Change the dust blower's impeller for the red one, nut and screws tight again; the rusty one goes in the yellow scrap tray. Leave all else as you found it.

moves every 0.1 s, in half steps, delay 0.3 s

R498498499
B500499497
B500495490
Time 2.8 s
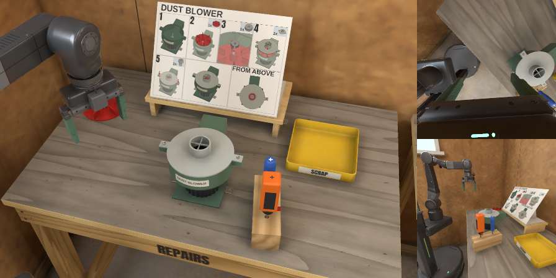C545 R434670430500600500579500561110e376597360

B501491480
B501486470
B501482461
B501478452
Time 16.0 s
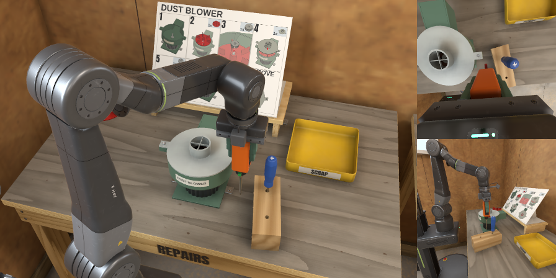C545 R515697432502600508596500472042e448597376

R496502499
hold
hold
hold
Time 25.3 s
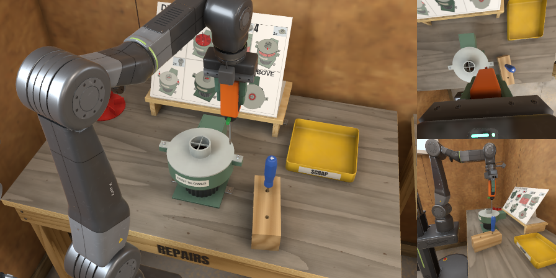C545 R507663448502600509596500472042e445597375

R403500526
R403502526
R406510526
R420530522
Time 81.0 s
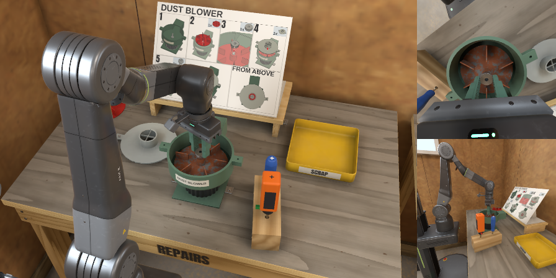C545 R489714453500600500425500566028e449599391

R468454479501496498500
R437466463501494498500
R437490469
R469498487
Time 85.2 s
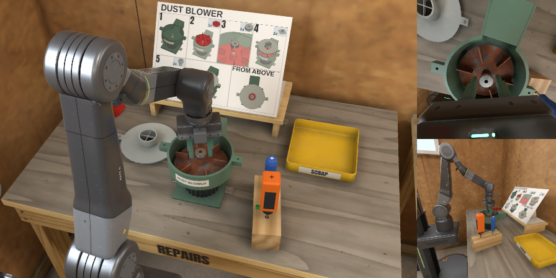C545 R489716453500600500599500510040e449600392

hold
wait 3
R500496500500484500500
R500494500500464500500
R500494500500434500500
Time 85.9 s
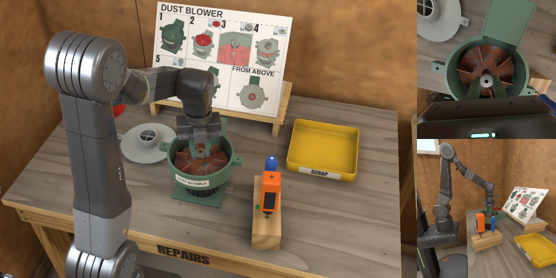C545 R489716453500600500599500510027e449600392

R500494500500406500500
R501494498500396500500
R500498497500396500500
R498500499500398500500
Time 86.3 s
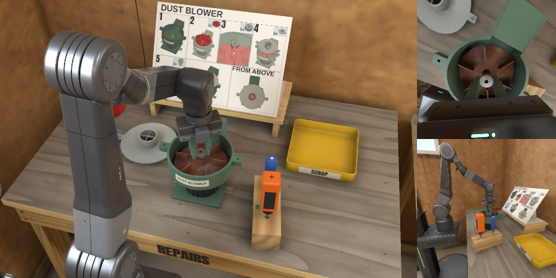C545 R489716453500600500594500535029e449600392

R498500499500398500500
R498500499500398500500
R500500497501400498500
R501498498501400498500
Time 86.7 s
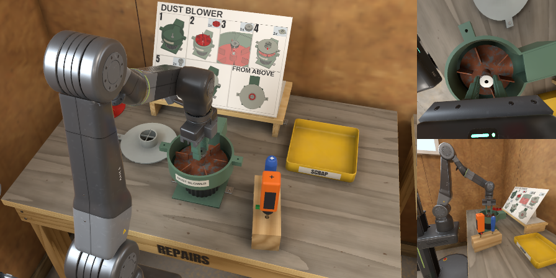C545 R489715453500600500541500591028e449600392

R500498500500406500500
R500496500500442500500
R498492499500480500500
R498490499
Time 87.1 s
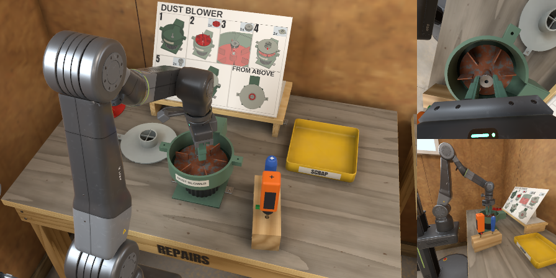C545 R489715453500600500466500594028e449600392

R498492499
hold
R501496498
R501498498
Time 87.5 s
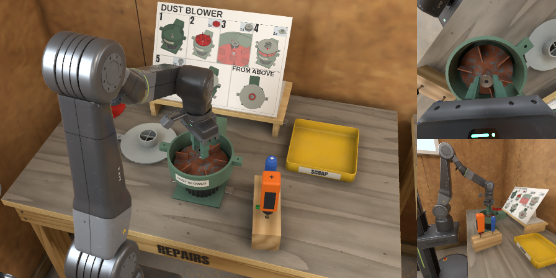C545 R489714453500600500443500582028e449599391

hold
R498496499
R498482499
R502464501500502500500
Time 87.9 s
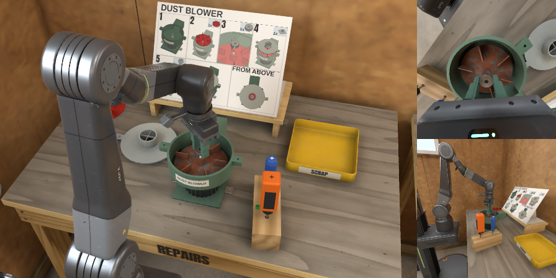C545 R489714453500600500443500582028e449599391

R518442510500508500500
R540434520500512500500
R567460535500512500500
R585494548500512500500
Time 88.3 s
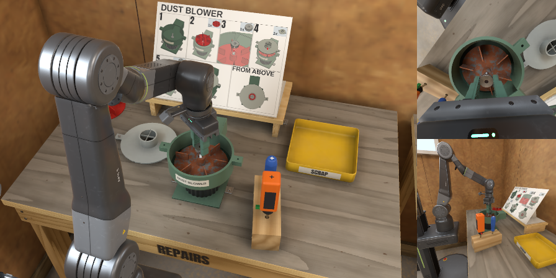C545 R490710453500600500443500582028e448599389

R593520551500514500500
R590534549500514500500
R581552544501514498500
R570566538501512498500
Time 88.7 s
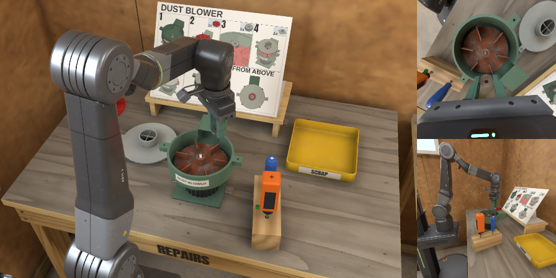C545 R503701460500600500451500587028e453601395

R554578529501512498500
R539586522501512498500
R527590515500512497500
R519592511501512498500
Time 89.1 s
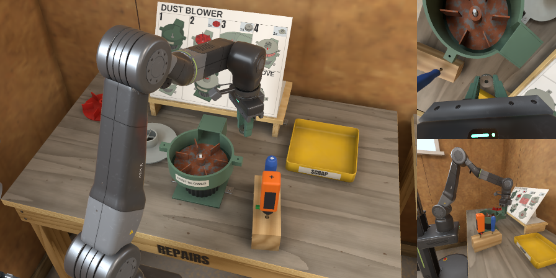C545 R521712470499600500460500592028e467609411

R511588506501512498500
R504580501500510500500
R498560499500506500500
R498540499
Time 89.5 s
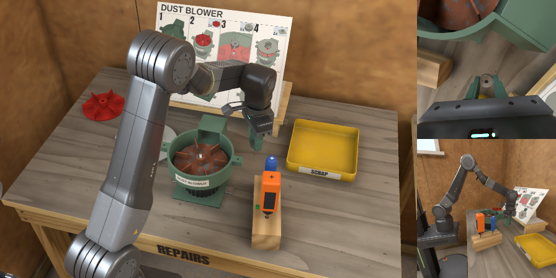C545 R529732474500600500469500595028e476619422

R498520499
R497510497501500498514
R498504499
hold
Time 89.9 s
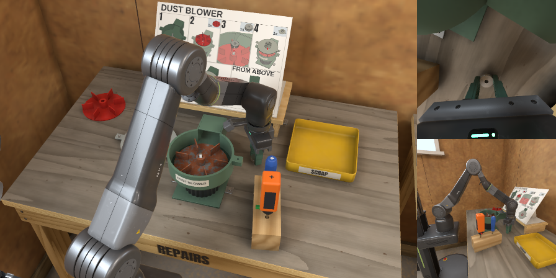C545 R530746475500600500474500597028e480625428

hold
hold
hold
R497496497
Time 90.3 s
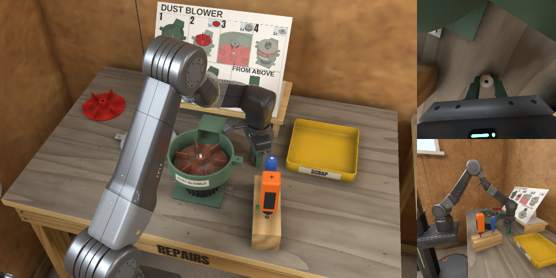C545 R530748475500600500474500597028e480626429

hold
hold
hold
R498480499
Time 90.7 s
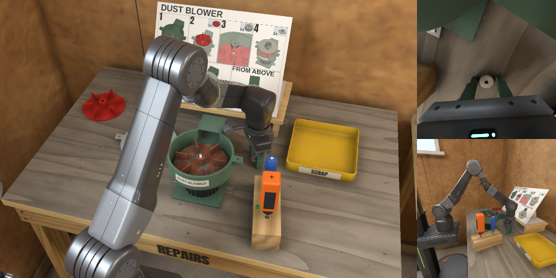C545 R530748475500600500474500597042e480626429

R498458499
R495432496
R489412494500500500493
R479402488
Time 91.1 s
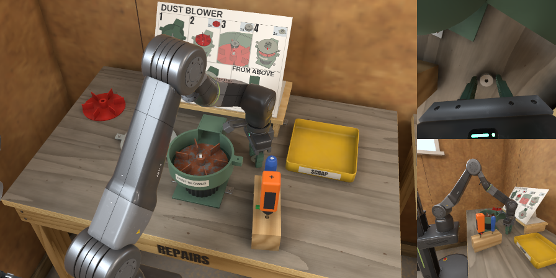C545 R530745475500600500474500597042e480625428

R467404483
R455410476
R445418470
R433430462
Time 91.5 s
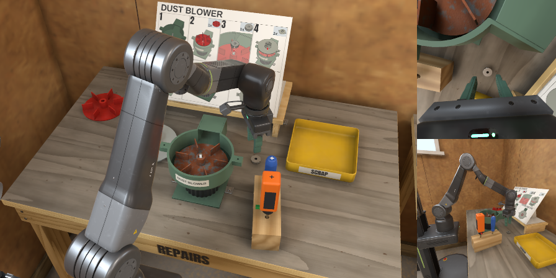C545 R527726473500600500474500597042e474616420

R424442457
R418454455
R413466454
R413488451
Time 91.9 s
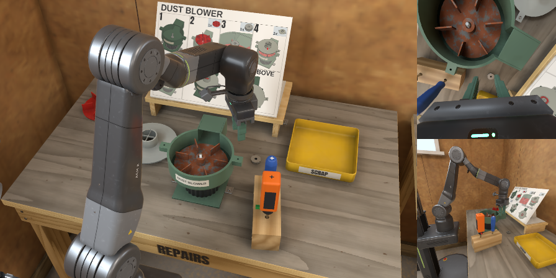C545 R514710466501600500474500597035e462606406

R421512455
R445540470
R473560485
R491564495
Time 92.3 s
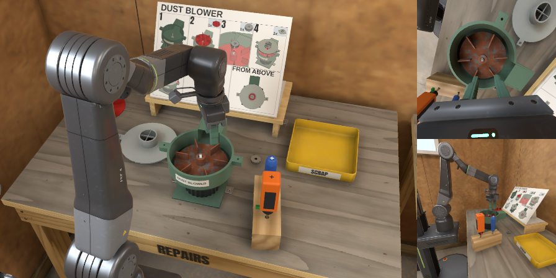C545 R495705456501600500474500597035e451599391

R498556499
R498546499
R498536499
R498520499
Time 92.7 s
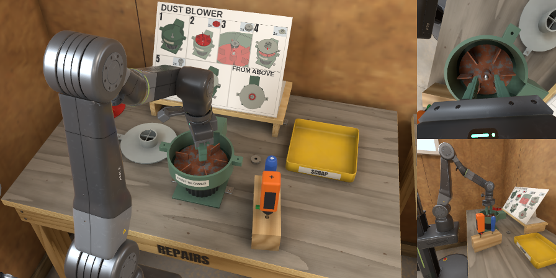C545 R489717453500600500474500597035e449600392

hold
hold
R500498497500500500465
hold
